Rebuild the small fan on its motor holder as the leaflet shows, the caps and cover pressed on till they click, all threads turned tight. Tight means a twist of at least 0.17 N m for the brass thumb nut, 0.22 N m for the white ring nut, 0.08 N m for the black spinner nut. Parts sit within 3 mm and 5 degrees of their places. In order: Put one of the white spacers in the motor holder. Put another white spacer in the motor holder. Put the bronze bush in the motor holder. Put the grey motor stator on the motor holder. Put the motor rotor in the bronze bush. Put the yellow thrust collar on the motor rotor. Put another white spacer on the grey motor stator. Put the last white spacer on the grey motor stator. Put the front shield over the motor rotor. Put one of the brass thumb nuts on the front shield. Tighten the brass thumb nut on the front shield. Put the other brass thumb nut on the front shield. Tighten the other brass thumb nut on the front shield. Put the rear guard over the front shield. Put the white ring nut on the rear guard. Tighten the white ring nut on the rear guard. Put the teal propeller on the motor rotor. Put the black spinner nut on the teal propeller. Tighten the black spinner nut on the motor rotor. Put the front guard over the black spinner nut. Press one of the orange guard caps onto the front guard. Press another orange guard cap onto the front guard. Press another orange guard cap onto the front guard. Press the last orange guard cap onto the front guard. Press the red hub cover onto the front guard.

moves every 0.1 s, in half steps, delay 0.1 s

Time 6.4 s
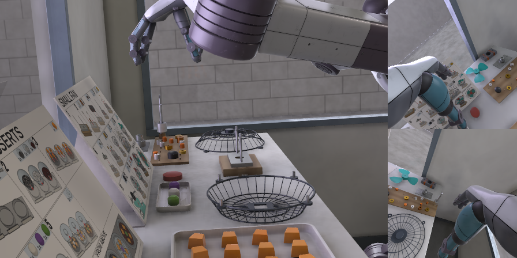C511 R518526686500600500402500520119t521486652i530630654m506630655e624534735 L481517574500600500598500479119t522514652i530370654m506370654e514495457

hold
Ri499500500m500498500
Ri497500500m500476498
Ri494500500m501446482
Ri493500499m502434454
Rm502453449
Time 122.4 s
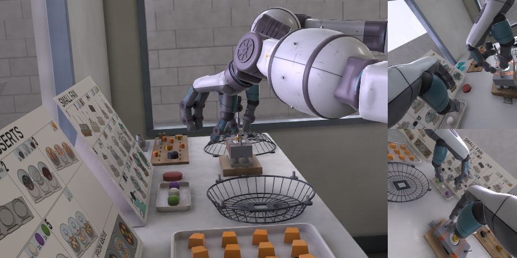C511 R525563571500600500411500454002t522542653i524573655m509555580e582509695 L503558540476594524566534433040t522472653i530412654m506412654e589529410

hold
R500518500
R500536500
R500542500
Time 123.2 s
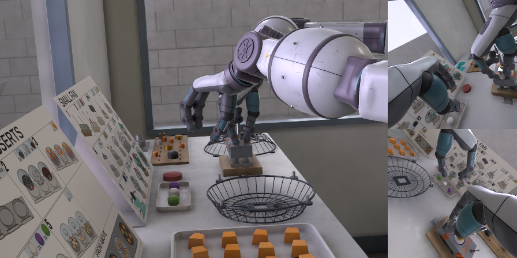C511 R525570571500600500411500454002t522542653i524573655m509555580e582512695 L503558540476594524566534433040t522472653i530412654m506412654e589528410

hold
Rt501504499i501496499
Rt500501500i500499500
Rt500499500i500501500
hold
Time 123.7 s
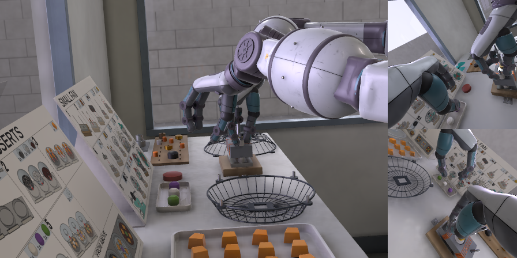C511 R525570571500600500411500454003t522541654i524574655m509555580e582512695 L503558540476594524566534433040t522472653i530412654m506412654e589528410

Rt500499500i500501500
Rt500499500i500501500
Rt500497500i499503500
Rt500495500i499506500m500500502
Rm500501505
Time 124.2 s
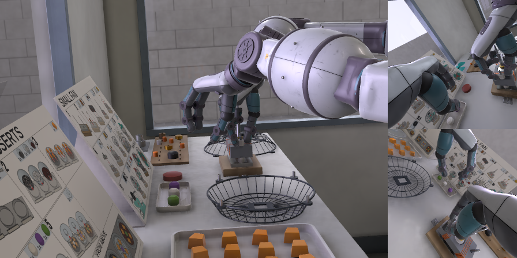C511 R525570571500600500411500454008t521538653i524577655m509555581e582512695 L503558540476594524566534433040t522472653i530412654m506412654e589528410

Rt500498500m500500506
hold
Rm500498506
hold
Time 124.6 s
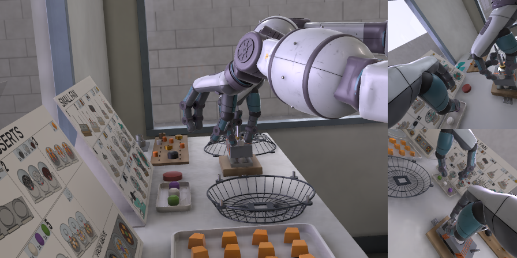C511 R525570571500600500411500454012t521536653i523581655m509555587e582512695 L503558540476594524566534433040t522472653i530412654m506412654e589528410

Rm500499504
Rm500501503
hold
hold
R500470500
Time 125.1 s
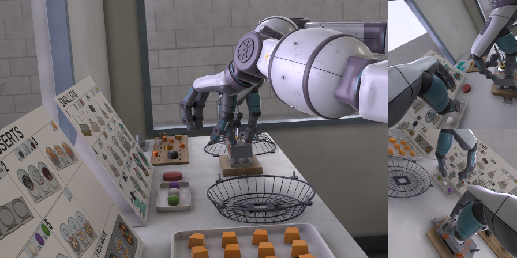C511 R525570571500600500411500454012t521536653i523581655m509554592e582512695 L503558540476594524566534433040t522472653i530412654m506412654e589528410

R500438500
R500410498e501454496
R500404500e503446495
R497400505
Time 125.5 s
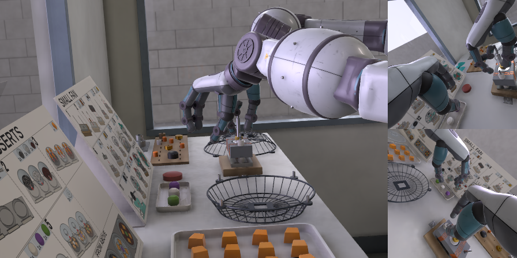C511 R525557571500600500411500454012t521536653i523581655m509555593e582505695 L503558541476594524566534433040t522472653i530412654m506412654e589529410

R490406514500498500500
R472436539502496500500
R453472567500492498500e534500533
R440512587500492498500e542520542
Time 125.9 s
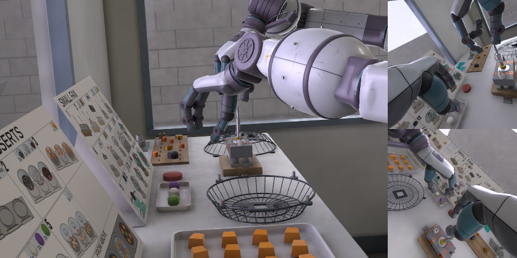C511 R522541576500600501412500452012t521536653i523581655m509555593e586500698 L503558540476594525566534433040t522472653i530412654m506412654e590528410

R437534594500492500500e542532542
R439548592500492500500e537540536
R438546590500490500500e534532531
R438546590500490500500
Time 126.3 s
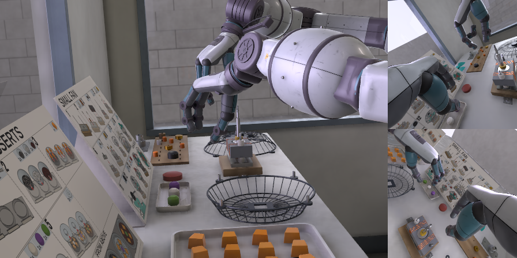C511 R509548594501600500415501447012t521536653i523581655m509555593e594507705 L503558541476594524566534433040t522472653i530412654m506412654e589529410

R439544592500492502500
R439548592500492502500
R439546592500492500500e517524513
R438546590500492500500e510524508
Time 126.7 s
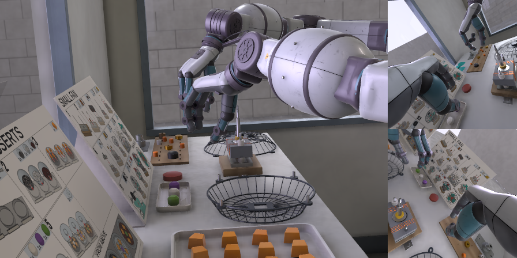C511 R498556609500600500418500442012t521536653i523581655m509555593e597511708 L503558540476594524566534433040t522472653i530412654m506412654e590528410

R438546590500492500500e507522505
R438548590500492502500e502524502
R439544592500492502500e495520497
R441550591500490500500e491526493
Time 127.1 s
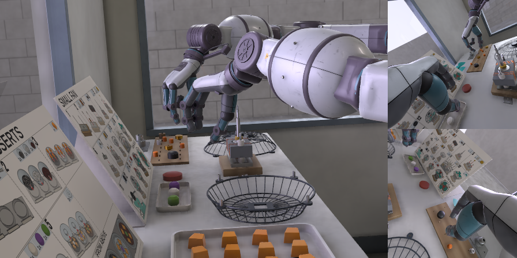C511 R484566629500600500423500437012t521536653i523581655m509555593e598517709 L503558540476594524566534433040t522472653i530412654m506412654e590528410

R438546590500490500500
R438544588500492502500
R444544585502492502500
R453536571502494502500
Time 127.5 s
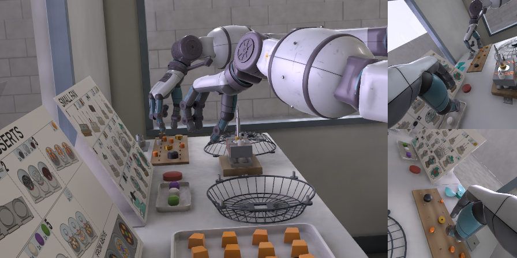C511 R472575647500600499427500432012t521536653i523581655m509555593e594523705 L503558540476594524566534433040t522472653i530412654m506412654e590528410

R464526553502496500500
R480514528
hold
R500500500500500502500
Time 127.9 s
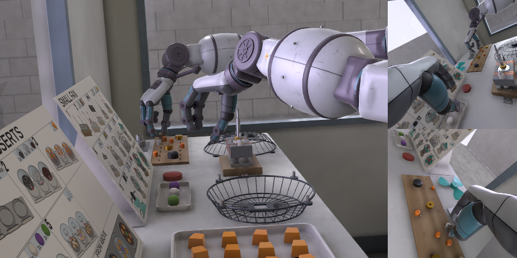C511 R465580657501600500429501430012t521536653i523581655m509555593e591525703 L503558541476594524566534433040t522472653i530412654m506412654e589528410

hold
R500500500
R500506498
R500518498e500502500
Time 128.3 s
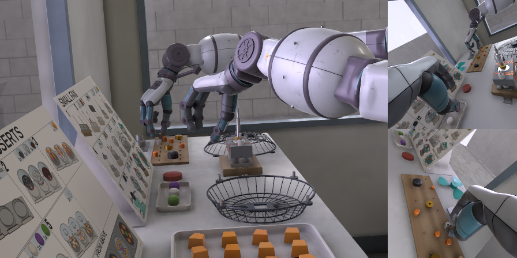C511 R465580657500600500429500430012t521536653i523581655m509555593e591525703 L503558540476594524566534433040t522472653i530412654m506412654e590528410

R500528498e496502499
R500530500
R498520500
R500510500
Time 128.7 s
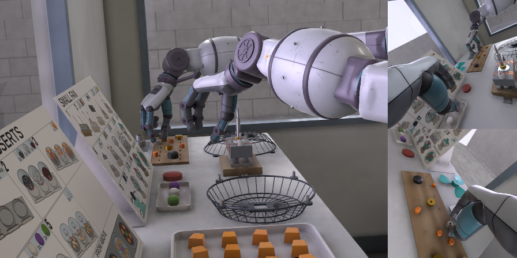C511 R465584656500600500429500430012t521536653i523581655m509555593e591526703 L503558540476594524566534433040t522472653i530412654m506412654e589529410

R500502500
hold
hold
Rt500504500i500495500
Rt500506500i500493500
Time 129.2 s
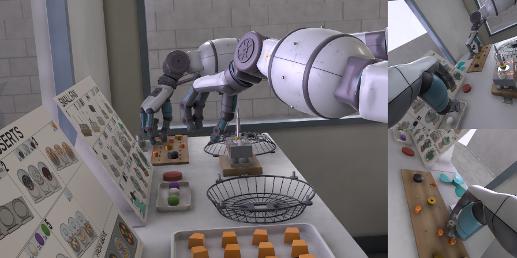C511 R465586657500600500429500430011t521536653i523581655m509555593e591527703 L503558540476594524566534433040t522472653i530412654m506412654e589529410

Ri501493500
Rt500505500i501493500
Rt500501499i500497499
Rt501504498i501495498m500500499
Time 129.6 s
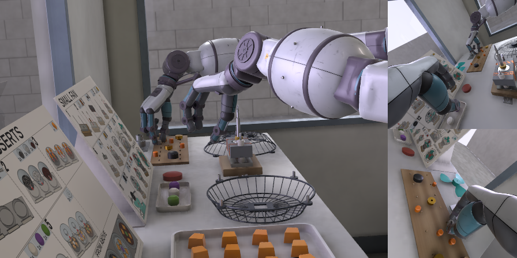C511 R465585657500600500429500430003t521541654i524574656m509555593e591527703 L503558540476594524566534433040t522472653i530412654m506412654e589529410

Rt501507498i501493498m500499496
Ri501494498
R500494500m500500496
R500480500m500500496
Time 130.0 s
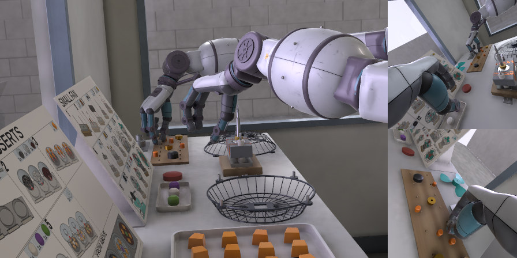C511 R465585657500600500429500430002t521541653i524573655m509554589e591527703 L503558540476594524566534433040t522472653i530412654m506412654e589529410

R500464500m500500496
R500452500
R500458500m500500496
hold
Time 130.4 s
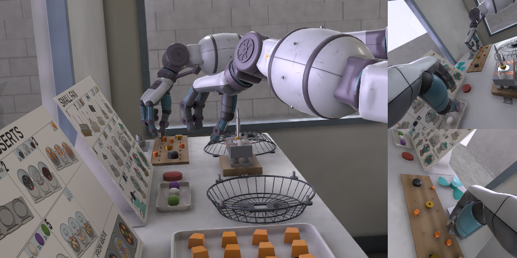C511 R465578657500600500429500430002t521541653i524573655m509554585e591525703 L503558540476594524566534433040t522472653i530412654m506412654e589529410

R500498500
Rm500501498
hold
R502496498
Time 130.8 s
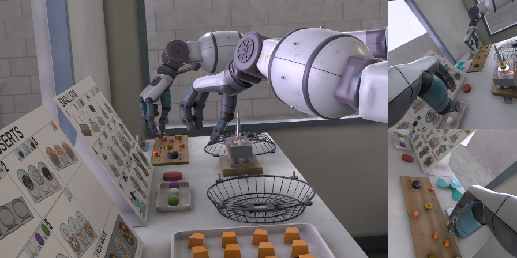C511 R465577657500600500429500430002t521541653i524573655m509555581e591524703 L503558540476594524566534433040t522472653i530412654m506412654e589529410

R512484486502502500500
R525470471502504500500
R548466447502506500500e533474525
R565468430500510500500e535472528
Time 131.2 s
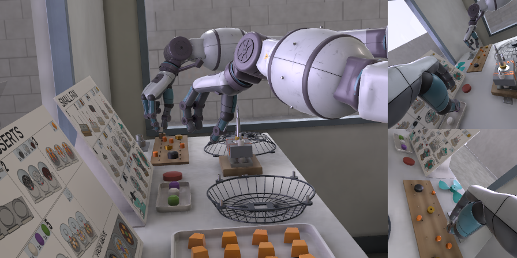C511 R470573651500600501427501432002t521541653i524573655m509555581e594521706 L503558540476594524566534433040t522472653i530412654m506412654e589529410

R575474418500510498500
R575474418500510498500
R575476416502510498500
R575476416502512498500
